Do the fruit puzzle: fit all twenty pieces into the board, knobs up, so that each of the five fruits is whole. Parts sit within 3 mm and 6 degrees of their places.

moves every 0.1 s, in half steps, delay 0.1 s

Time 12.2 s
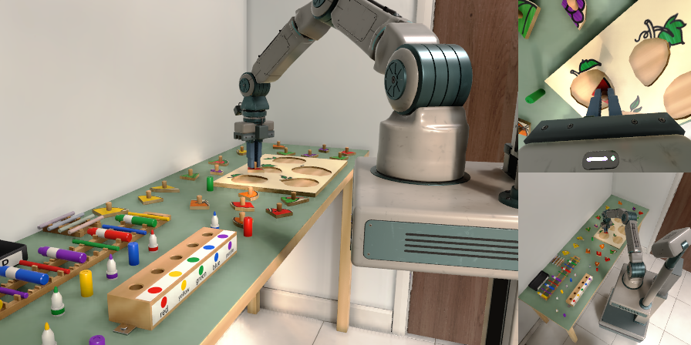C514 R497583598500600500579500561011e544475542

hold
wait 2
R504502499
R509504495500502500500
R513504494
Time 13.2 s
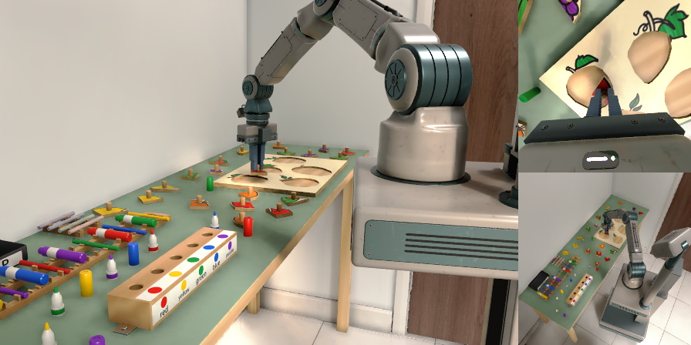C514 R500584597500600500580500561011e545474542

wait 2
R498504501
R498510501500502500500
R499514498
R499512498
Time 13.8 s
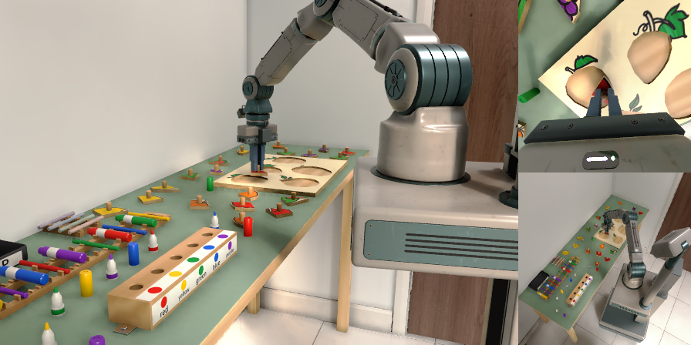C514 R499585597500600500580500560011e545475542

R499510498
R500510500
R502510501
R503508503
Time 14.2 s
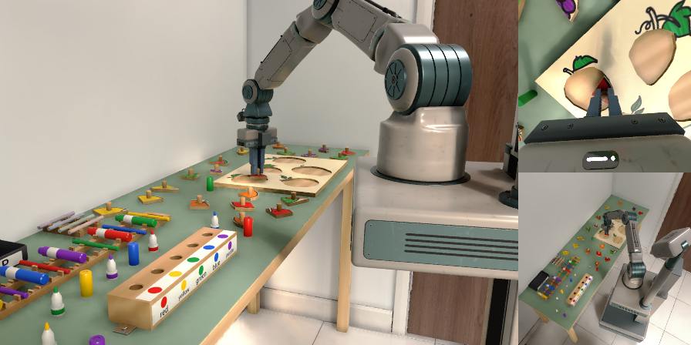C514 R500588597500600500580500560011e544476543

hold
hold
hold
R500500500500500500519
hold
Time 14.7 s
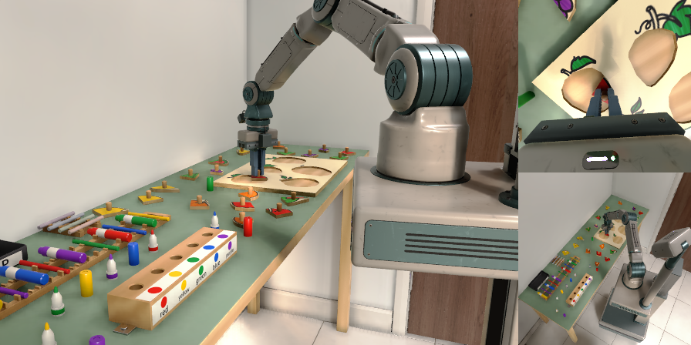C514 R500588598500600500580500560011e544477543

hold
hold
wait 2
R500488500
R500472500
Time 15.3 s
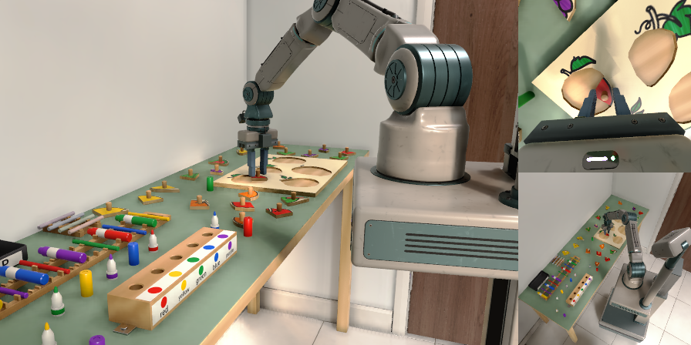C514 R500588598500600500580500560030e545476543

R500444500
R499426498e516458485
R500420500
R502432499
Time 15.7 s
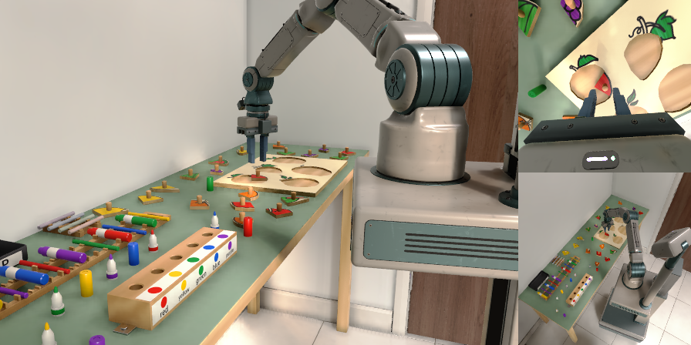C514 R500575598500600500580500560030e547469540

R500450500
R500470500
R500486500
hold
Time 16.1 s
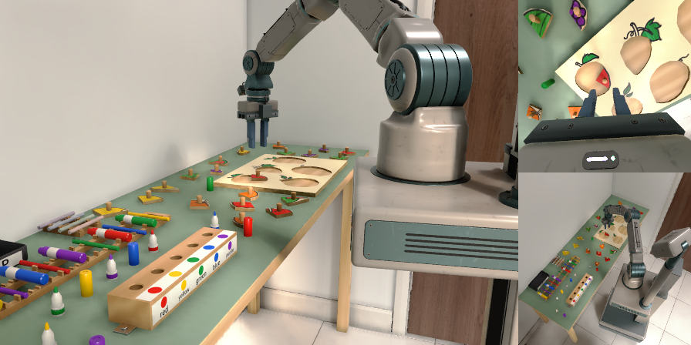C514 R500567598500600500580500560030e548465538

hold
R500500500
hold
B500500503
B499500509
B499500517
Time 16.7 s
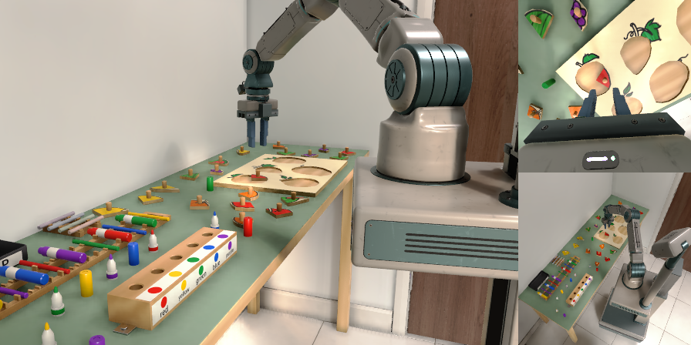C514 R499567597500600500580500560030e547465538

B499500525
R498500499 B498500532
B498500539
B497500545
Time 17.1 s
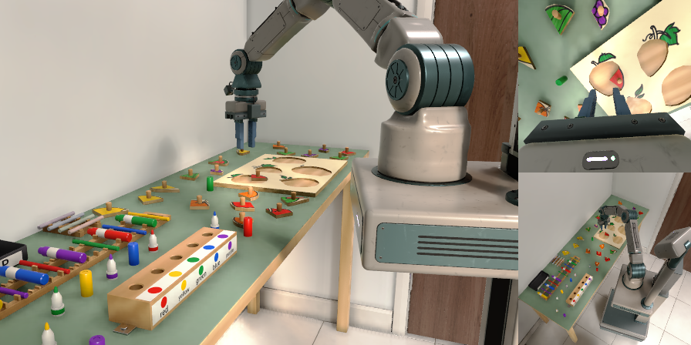C514 R488567589500600500574500567030e541465534

B497500550
R499500498 B496500555
B496500561
B496500567
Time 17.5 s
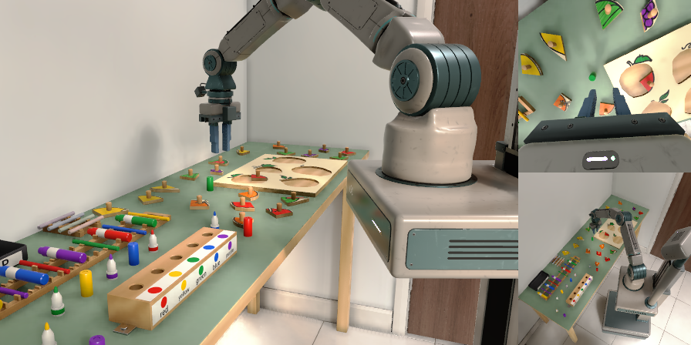C514 R473567575500600500565500576030e534465529

R499500498500498500500 B496500572
B496500576
B495500579
B495500583
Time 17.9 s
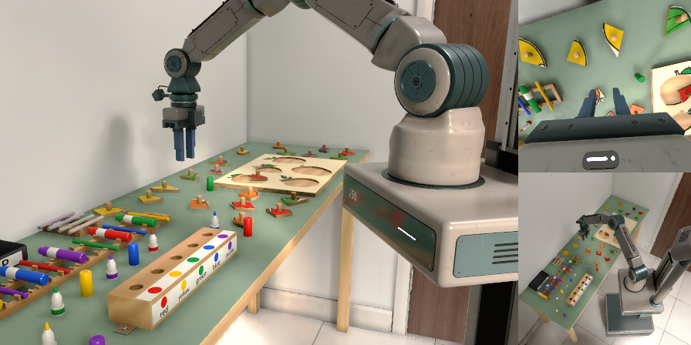C514 R452567550500600500548500588030e522465518

B495500586
B495499589
R498500499 B494499590
B494499592
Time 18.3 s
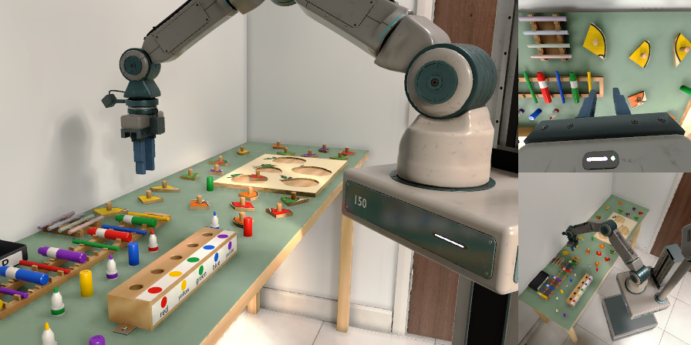C514 R434567510500600500522500598030e509465496

B494499592
B495499592
B495499591
B495499590
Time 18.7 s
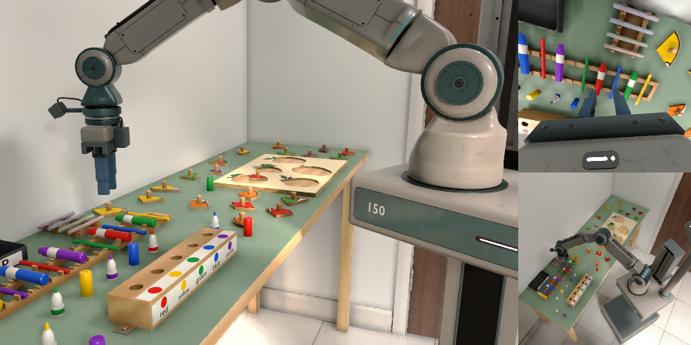C514 R427567475500600500500500600030e504465480

B494499589
B494499586
B495499583
B496499580
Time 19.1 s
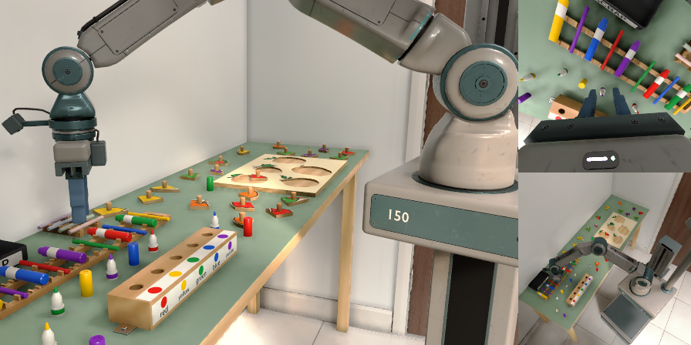C514 R429567435500600500475500597030e502465460

B496499576
B496499572
R501498502 B496500566
B496500561
